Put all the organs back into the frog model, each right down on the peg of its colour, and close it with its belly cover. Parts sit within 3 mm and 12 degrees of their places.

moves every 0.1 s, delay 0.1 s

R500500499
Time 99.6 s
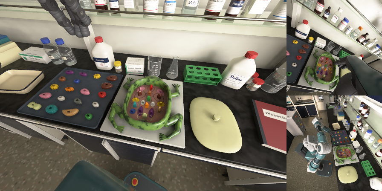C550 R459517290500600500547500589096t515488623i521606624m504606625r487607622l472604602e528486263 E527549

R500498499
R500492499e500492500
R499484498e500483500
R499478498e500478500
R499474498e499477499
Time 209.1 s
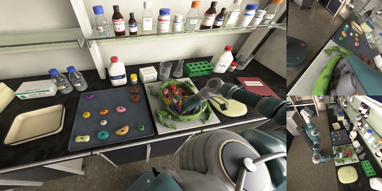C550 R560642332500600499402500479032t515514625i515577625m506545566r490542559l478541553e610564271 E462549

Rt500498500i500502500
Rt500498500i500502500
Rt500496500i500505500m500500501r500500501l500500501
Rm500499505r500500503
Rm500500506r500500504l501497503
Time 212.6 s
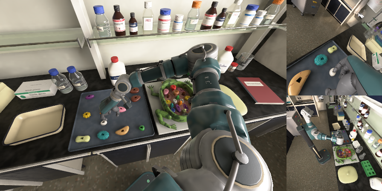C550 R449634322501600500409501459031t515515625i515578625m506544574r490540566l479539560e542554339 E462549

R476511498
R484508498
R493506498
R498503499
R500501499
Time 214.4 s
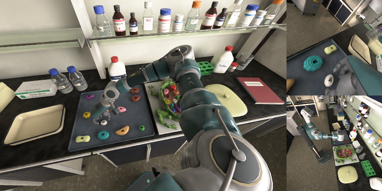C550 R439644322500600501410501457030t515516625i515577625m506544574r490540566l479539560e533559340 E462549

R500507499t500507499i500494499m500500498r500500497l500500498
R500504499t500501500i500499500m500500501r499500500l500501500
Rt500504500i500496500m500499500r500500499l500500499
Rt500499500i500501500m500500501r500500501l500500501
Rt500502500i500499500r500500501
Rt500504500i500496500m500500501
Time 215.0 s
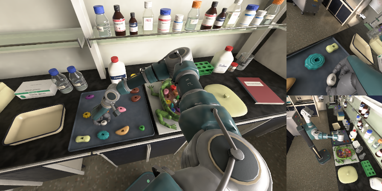C550 R439646322500600501410501457023t515520624i515573625m506544574r490540566l479539559e533560340 E462549

Ri500496500
Rt500504500i500496500
Ri500498500
Rt500506499i500494499m500500497r500500497l500500498
Ri501494499l501500497
Rt500507499i501492499m500500497r500500497
Ri501493499m500500497r500500497l501501497
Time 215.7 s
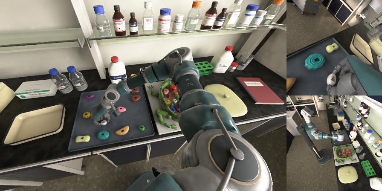C550 R439646322500600501410501457018t515524625i515571625m506543572r490540563l479539558e533560340 E462549

Rm500500497r500500497
Rm500500497r500500497l500500498
Rm500500497r500501498l500501498
R500497499
R500493499
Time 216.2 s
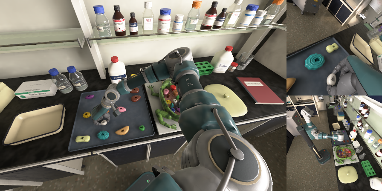C550 R439646322500600501410501457018t515524625i515570625m506543567r490541560l479540554e533560340 E462549

R500487498m500501498r500501499l500500499
R501482498e503490500
R505477500500502500500e510484500
R512474502500505500500
R522472506500509500500
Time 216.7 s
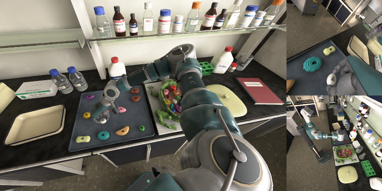C550 R441637322500600501409500459019t515524625i515570625m506544565r490542559l478540553e538554340 E462549

R531473509500513500500
R541479511500518499500
R549486513500521499500
R555491515500524500500
R559495517500525500500
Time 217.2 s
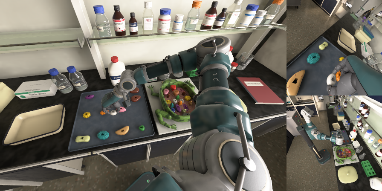C550 R462625329500600501401500490019t515524625i515570625m506544565r490542559l478540553e567549331 E462549

R560497518500526500500
R559499518500526500500
R559500518500526499500t501507499
R560500518500526499500e543516447
R560500518500526499500e538518445
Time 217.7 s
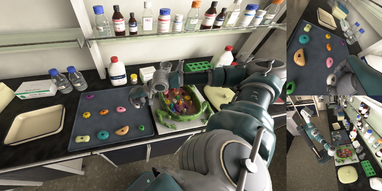C550 R495624340500600501408500539019t515524625i515570625m506544565r490542559l478540553e596558305 E462549

R560500518500526500500e529520446
R560500518501526499500
R560500518501527499500
R560500518500527499500e512512459
R559500519500526499500e508510466
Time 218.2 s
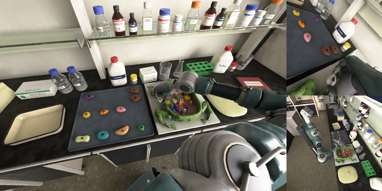C550 R528625350501600501438500579019t515524625i515570625m506544565r490542559l478540553e608566278 E462549

R556501518500524499500e505508473
R552503516500522499500e503507479
R543503514501519500500
R534504511501515500500
R524504507500511499500
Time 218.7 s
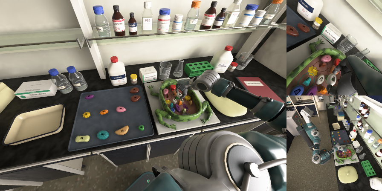C550 R556626359501600501475499597019t515524625i515570625m506544565r490542559l478540553e610569267 E462549

R514506505500507499500
R506514502
R501521500500501499500e499506502
R499519500
R499514500
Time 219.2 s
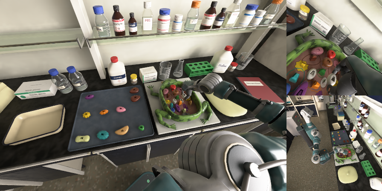C550 R562633361502600500484500599019t515524625i515570625m506544565r490542559l478540553e610571268 E462549

R498507499
hold
Rt502507499
hold
hold
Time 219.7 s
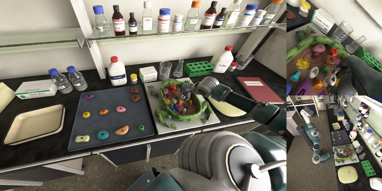C550 R562636361502600501484500599019t516524625i515570625m506544565r490542559l478540553e609571268 E462549

hold
R499500500
hold
hold
R499499500
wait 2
R500502499500497500500
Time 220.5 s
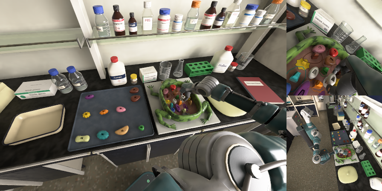C550 R562636361502600501484500599019t516524625i515570625m506544565r490542559l478540553e609571268 E462549

R500505499500495500500t499507498
R500505499
R499505499
R499505499
R499504500
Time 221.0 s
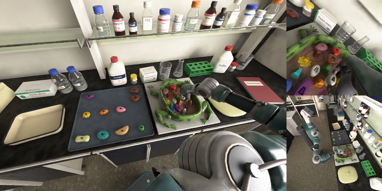C550 R562639361502600500480500598018t515524624i515570625m506544565r490542559l478540553e609570269 E462549

R499504500
R499505499500499500500
R499506499
R499504500
R499502500
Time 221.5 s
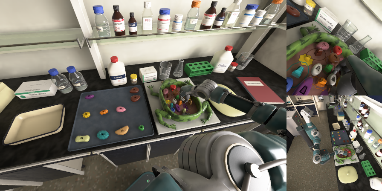C550 R562641361502600500479500598019t515523624i515570625m506544565r490542559l478540553e609570269 E462549

hold
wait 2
Rt501504499i500497499
Rt500501500i500500501
Rt500499500i500501500
Rt499498500i500502500
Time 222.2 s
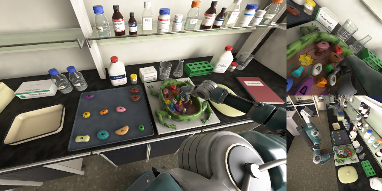C550 R562641361502600500479500598020t515522624i515571626m506544565r490542559l478540553e609570269 E462549

Rt500498500i500502500
Rt500497500i500503500
Rt500497500i500503500
Rm500499504r500500502l500500502
Rm500500506r500500503
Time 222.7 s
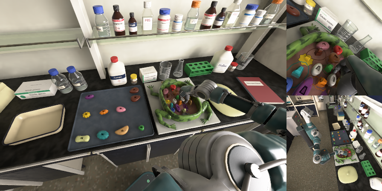C550 R562641361502600501479500598026t515519624i515575626m506544566r490542559l478540553e609570269 E462549

Rm500499507r500500504l501498503
R499497499m500500505r500500503l501498503
R500493499m500500503l501499503
R500487498m500500502r500500502e500501496
R499480499l500500502
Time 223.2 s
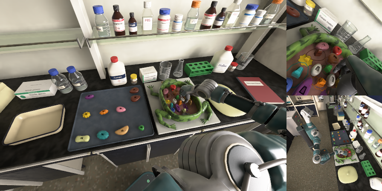C550 R562639361502600500479500598026t515518624i515575626m506543574r490542564l479539558e609570268 E462549

R499476499
R499474499r500499501
R496477499500499500500t500495500i500505500
R490483498500497500500t500489500i500511500r500499501
R481489497500494499500t500485500i500515500e499500507
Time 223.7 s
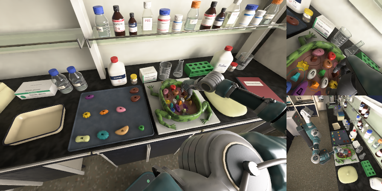C550 R560627361502600501477500597033t515514624i515580626m506543574r490541565l479539559e610568267 E462549

R471494495501490498500e498499512
R460497494501486498500e497496519
R451499492501483497500e496495525
R444499491501480497500e493495532
R439499490502478497500
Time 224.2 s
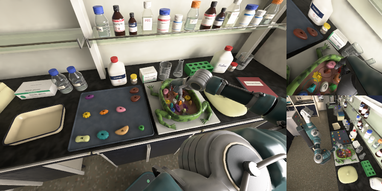C550 R538625357506600503451500587050t515502624i515591626m506543574r490540566l479539559e608566279 E462549

R436500489502477497500
R435500488502476497500
R435500488502476498500
R435500488503477498500
R436501488503477498500
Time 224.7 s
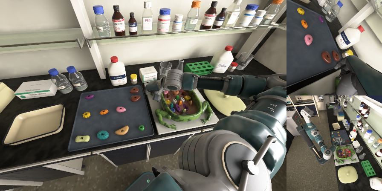C550 R503625352508599511418500558050t515502624i515591626m506543574r490540566l479539559e595557306 E462549

R437503488503477499500
R439506488503477499500e452485543
R443509489503479499500e449485539
R450514491503482500500
R459521492503485500500
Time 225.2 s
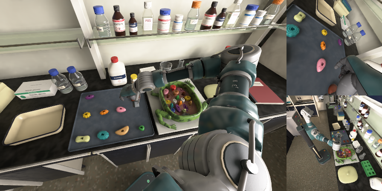C550 R472630347505598519402501520050t515502624i515591626m506543574r490540566l479539559e569550329 E462549

R469522493502488500500
R479517495501492501500
R488512497501496501500
R496508498
R499504498
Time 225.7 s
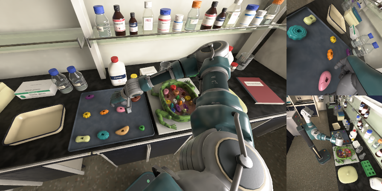C550 R461639345502598522400501507050t515502624i515591626m506543574r490540566l479539559e557553335 E462549

hold
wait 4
R501499498
hold
hold
hold
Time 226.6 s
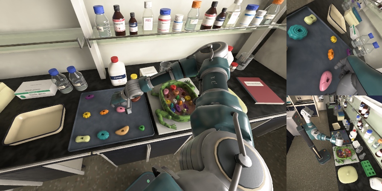C550 R461639345502598522400501507050t515502624i515591626m506543574r490540566l479539559e558553335 E462549

R501504498
R501508498
R501511499
R500512498t500503500i500499500
R500510499t500504500i500497500
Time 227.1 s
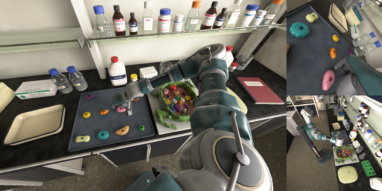C550 R462644345502598522400501507049t515503624i515591626m506543574r490540566l479539559e557556335 E462549

R499508499
R499504499500499500500t500502500i500499500
Rt500507500i500495500m500500498r500500498l500501499
Rt500501500i500501500m499500500r500500501l500501500
Rt500505500i500496500m500500499r500500499
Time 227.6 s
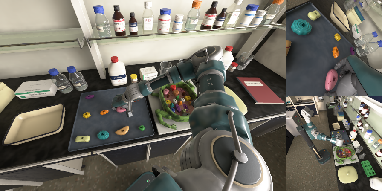C550 R462646345502598522400501506040t515509624i515586626m506543573r490540565l479539559e556557335 E462549

Rt500501500i500499500m500500501r500500501
Rt500504500i500497500
Rt500504500i500496500
Rt500501500i500500499
Rt500504500i500496500m500500499r500500499l500500499
Rt500505500i500495500m500500497r500500497l500500497
Rt500507500i500493500
Rm500500497r500500497
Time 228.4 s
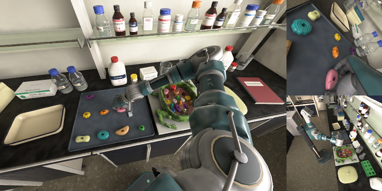C550 R462646345502598522400501507038t515511624i515585625m506543572r490540564l478540557e556557335 E462549

Rm500500497r500500497l501501498
Rm500500497l501501498
R500499498m500500497r500501497l501501498
R500496498
R500493499t501507499m500501498r499501498l500500498
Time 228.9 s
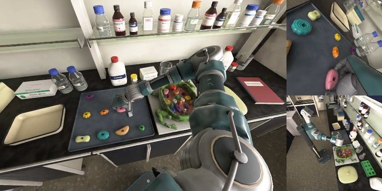C550 R462646345502598522400501507037t514512625i515584625m506543568r491541560l479541554e556556335 E462549

R500487498
R500482498
R505477500500501500500
R511474503500503500500
R521472507500504500500
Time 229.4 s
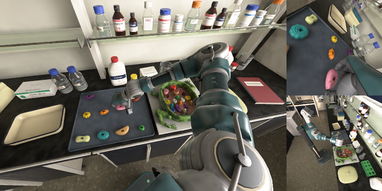C550 R464637345502598522400501508037t515512624i515585625m506544566r490541558l479541553e562552333 E462549

R529473510500505499500
R538479514500507500500
R546486516500509500500
R552492519500510500500
R555495520500511499500
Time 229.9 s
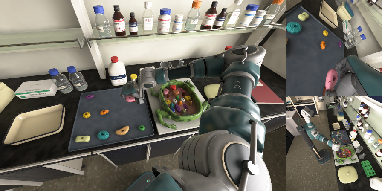C550 R484626353505598521402501521037t515512624i515585625m506544566r490541558l479541553e583553319 E462549

R556497522500511499500
R556499522499511500500
R557500521499511500500
R557500521500511499500e522512467
R557499521500511499500e518512470
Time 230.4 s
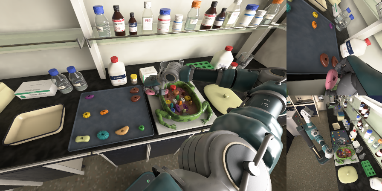C550 R515625365509598518409501541037t515512624i515585625m506544566r490541558l479541553e599559300 E462549

R557500521500511500500e514512473
R557500521500511500500
R556499521500511499500
R553500520500510499500
R548501519500509500500t499506500i501493500m500500499r500501500e503504492
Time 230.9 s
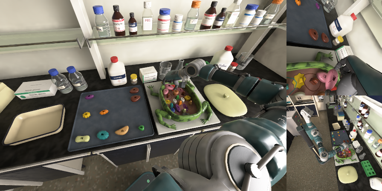C550 R546625377513598515419502558037t515512624i515585625m506544566r490541558l478541553e605563289 E462549

R541502516500508500500e501506496
R533504512500507500500
R523504508501505499500
R514506505501503499500
R506514502
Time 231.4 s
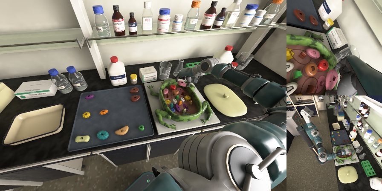C550 R565627384514598514427501568038t514512624i515585625m506544565r490542558l479541552e605564287 E462549

R501521500
R499519499
R499513499t501506500
R499506498
hold
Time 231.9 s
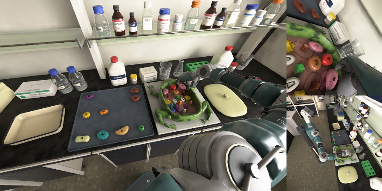C550 R566636385515598514427502568038t514512624i515585625m506544565r490542558l479541552e604564289 E462549

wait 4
R499499499
R498499499
hold
hold
hold
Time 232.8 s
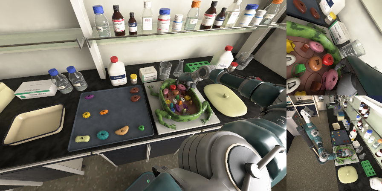C550 R566636385515598514427501568038t514512624i515584625m506544565r490542558l479541552e604564289 E462549

R500501499500502500500t502507500i500494500
R500504499500504500500
R500505498
R499504498
R499504499
R499504499
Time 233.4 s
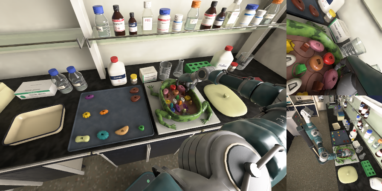C550 R566639385515598513429501571037t516512625i515585625m506544565r490542558l479541552e604563290 E462549

R499505499t499506499
R499505499
R499503499
R499502499
hold
